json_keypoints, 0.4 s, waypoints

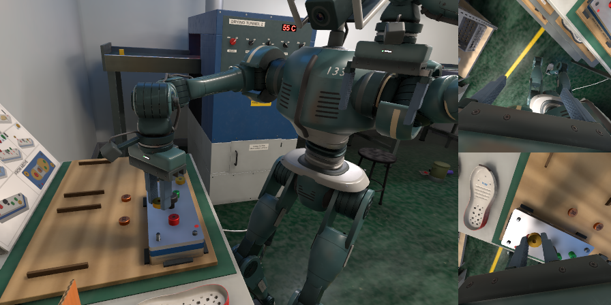R 536 -71 126, -1 0 -100, 21 -98 0, 26. L 215 192 334, 0 0 -100, 0 -100 0, 110. Base. Camera 772 347 444, -66 -63 -40, -71 70 6
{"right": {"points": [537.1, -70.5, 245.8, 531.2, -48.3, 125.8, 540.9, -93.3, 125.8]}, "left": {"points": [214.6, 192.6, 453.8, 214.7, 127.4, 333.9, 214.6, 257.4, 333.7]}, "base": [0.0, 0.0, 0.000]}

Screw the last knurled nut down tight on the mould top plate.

{"right": {"points": [562.4, -34.3, 230.2, 559.0, -24.1, 110.3, 566.6, -42.9, 110.2]}, "left": {"points": [214.5, 192.9, 453.7, 214.7, 127.5, 333.9, 214.5, 257.5, 333.5]}}
